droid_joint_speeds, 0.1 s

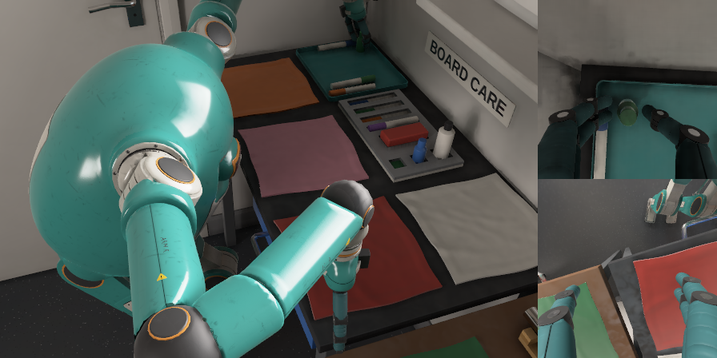R joints 88 102 -49 135 104 -86 -40, 370 -300 870, -1 0 -100, -13 99 0, 126, tips 0 -75 146, 12 74 147, -12 74 147. L joints 82 113 -75 78 -68 56 -83, 476 672 842, 29 11 -95, 37 -93 1, 40, tips 0 29 145, 12 -28 147, -12 -28 147. Torso joints 354. Base. Camera 306 -811 1622, -6 73 -68, 100 7 -1

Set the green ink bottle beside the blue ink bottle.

[0.00, 0.00, 0.00, 0.00, 0.00, 0.00, 0.00, 0.00, 0.000, 0.000, 0.000, 0.000, 0.000, 0.000, 0.000, 0.000, 0.000, 0.00, 0.00, 0.00, 0.00, 0.00, 0.00, 0.00, 0.75, 0.000, -0.020, 0.005, 0.000, 0.029, 0.000, 0.000, 0.029, 0.000, 0.000, 0.000, 0.000, 0.00]
